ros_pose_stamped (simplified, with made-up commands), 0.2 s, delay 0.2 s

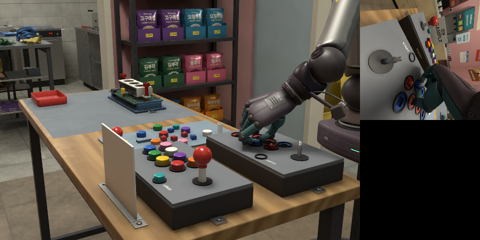R 537 147 47, 5 -52 -85, 100 9 0, 10, tips 18 29 106, 18 64 107, 7 43 72, -10 41 64, -21 40 58. Camera 1038 922 363, -36 -89 -28, -92 38 -1
pose: {position: {x: 0.5369, y: 0.1473, z: 0.0465}, orientation: {x: 0.651, y: 0.710, z: -0.181, w: 0.200}}
gripper: {position: 0.0101}
thumb: {thumb_x: 0.0178, thumb_y: 0.0285, thumb_z: 0.1061}
index: {index_x: 0.0180, index_y: 0.0637, index_z: 0.1074}
middle: {middle_x: 0.0066, middle_y: 0.0434, middle_z: 0.0724}
ring: {ring_x: -0.0101, ring_y: 0.0406, ring_z: 0.0642}
little: {little_x: -0.0214, little_y: 0.0396, little_z: 0.0578}

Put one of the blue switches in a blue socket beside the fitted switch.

pose: {position: {x: 0.5380, y: 0.1475, z: 0.0539}, orientation: {x: 0.664, y: 0.724, z: -0.126, w: 0.136}}
gripper: {position: 0.0117}
thumb: {thumb_x: 0.0183, thumb_y: 0.0274, thumb_z: 0.1070}
index: {index_x: 0.0178, index_y: 0.0650, index_z: 0.1082}
middle: {middle_x: 0.0066, middle_y: 0.0434, middle_z: 0.0725}
ring: {ring_x: -0.0102, ring_y: 0.0406, ring_z: 0.0637}
little: {little_x: -0.0206, little_y: 0.0397, little_z: 0.0571}
